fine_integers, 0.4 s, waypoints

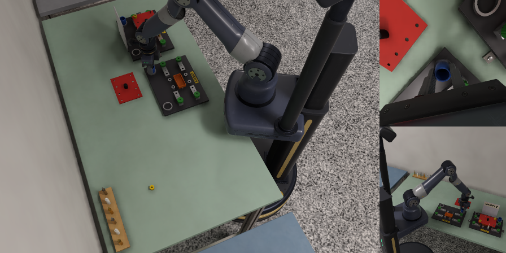R 521 -148 860, 0 0 -100, 0 -100 0, 31. Base. Camera 214 857 2134, 6 -49 -87, -99 -12 -1
52063,-14757,86012,-31406,64,23,3125,0,0,0

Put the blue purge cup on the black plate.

52034,-14766,85955,-31403,60,14,4222,21,-9,-3
